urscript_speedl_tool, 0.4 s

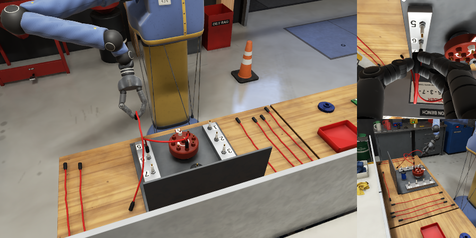R -228 789 916, 16 76 -63, 97 1 25, 5, tips 0 -15 175, 15 11 177, -15 14 178. Base. Camera 1003, -3 67 74, 100 4 0

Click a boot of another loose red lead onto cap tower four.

speedl(in_tool([-0.052, 0.173, 0.051, 0.09, -0.26, 0.12]), a=5)
rq_move(255)
set_thumb([0.000, 0.000, 0.000])
set_index([0.000, 0.000, 0.000])
set_middle([0.000, 0.000, 0.000])
set_base([0.000, 0.000, 0.000])
